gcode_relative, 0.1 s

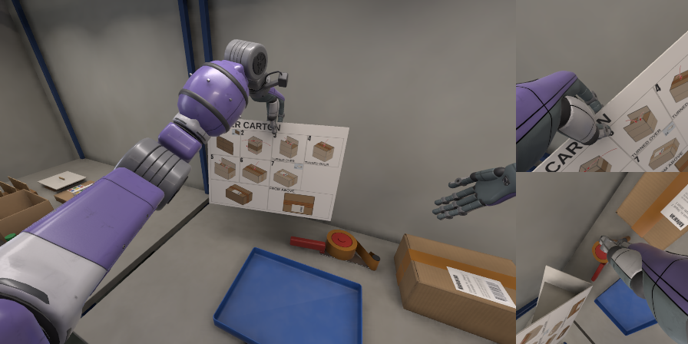R 651 -174 402, 3 99 -13, 33 -14 -93, 30, tips 56 103 74, 27 143 97, 4 153 102, -17 145 98. L 662 238 472, 17 -1 -99, -99 4 -17, 0, tips 15 -42 124, 20 -57 124, 2 -51 125, -12 -53 120. Base. Head 25 27. Camera 103 39 632, 81 37 -46, 42 -91 0

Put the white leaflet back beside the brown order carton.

T1 G91 G1 X0.0 Y0.0 Z0.0 A0.0 B0.0 C0.0 S29.5
M100 (base) -1.8 -14.6 0.0
